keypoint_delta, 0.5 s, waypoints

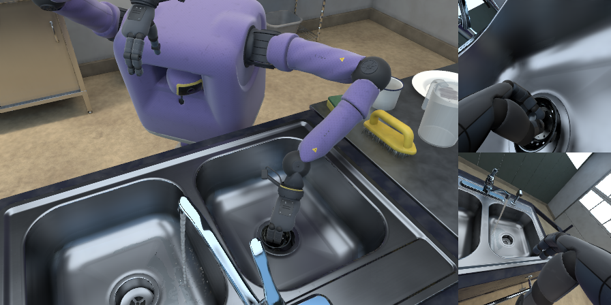R -194 392 769, 0 100 0, -34 0 -94, 83, tips 17 -11 104, 26 92 107, 7 92 107. L 125 798 562, -1 100 0, 30 1 95, 0, tips 17 -34 104, 26 -46 105, 7 -46 105. Camera 1027, 0 67 75, 100 0 0

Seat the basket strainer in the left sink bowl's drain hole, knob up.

L500500500500500500500500500t499488496i500508496m500503499
